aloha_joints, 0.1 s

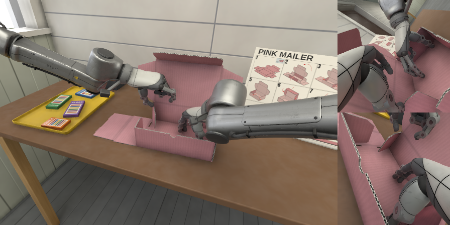R joints 53 52 -90 103 27 -29 49, 598 -131 17, 3 1 -100, 69 72 3, 100, tips 9 -8 133, 26 109 135, 7 106 135, -11 43 72. L joints 56 42 -86 88 -31 -1 76, 638 -14 105, 42 -30 -86, -14 91 -39, 45, tips 11 -2 128, 17 -80 123, 7 -47 80, -11 -44 71. Torso joints 801. Base. Camera 122 -234 411, 79 31 -52, 38 -92 3
[0.972, 0.739, -1.503, 1.544, -0.542, -0.018, 1.324, 0.44, 0.011, -0.002, 0.128, 0.017, -0.080, 0.123, 0.007, -0.047, 0.080, -0.011, -0.044, 0.071, 0.921, 0.900, -1.572, 1.802, 0.466, -0.515, 0.864, 0.96, 0.009, -0.008, 0.133, 0.026, 0.109, 0.135, 0.007, 0.106, 0.135, -0.011, 0.043, 0.072, 0.801, 0.000, 0.000, 0.000]

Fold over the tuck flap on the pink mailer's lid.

[0.966, 0.847, -1.521, 1.684, -0.551, -0.048, 1.337, 0.41, 0.012, -0.008, 0.129, 0.016, -0.079, 0.123, 0.007, -0.047, 0.080, -0.011, -0.044, 0.071, 0.930, 0.882, -1.601, 1.771, 0.503, -0.502, 0.846, 0.95, 0.010, -0.003, 0.134, 0.026, 0.109, 0.136, 0.007, 0.114, 0.137, -0.011, 0.043, 0.072, 0.799, 0.000, 0.000, 0.000]
